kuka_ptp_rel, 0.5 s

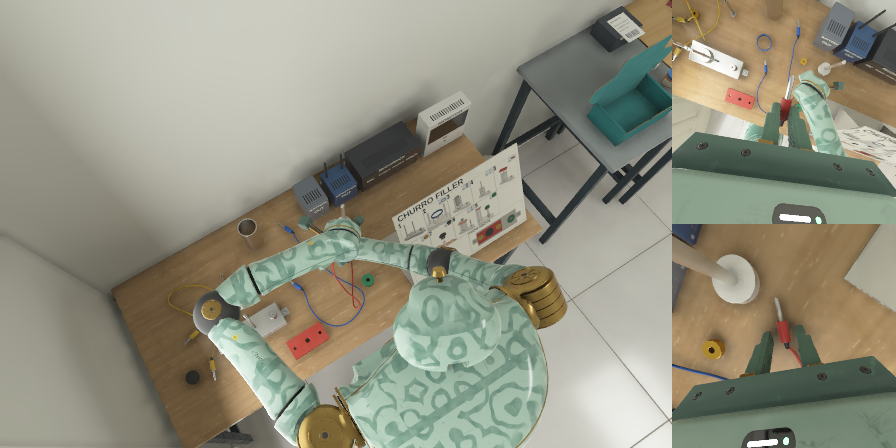R joints 37 -2 -54 52 38 -93 120, 479 -78 14, 20 -21 -96, -72 -69 0, 32. L joints 95 18 -90 114 116 -117 145, 392 31 365, 29 5 -96, 17 -98 0, 12. Torso joints 514. Base. Camera -30 193 1624, 35 -16 -92, -52 -85 -5

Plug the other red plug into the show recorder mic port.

R: PTP_REL {A1 -0.07, A2 0.02, A3 -0.08, A4 -0.12, A5 -0.15, A6 0.29, A7 -0.03}
R: GRIP(4.1)
L: PTP_REL {A1 -0.02, A2 -0.05, A3 0.00, A4 -0.09, A5 -0.01, A6 0.00, A7 -0.03}
L: GRIP(0.0)
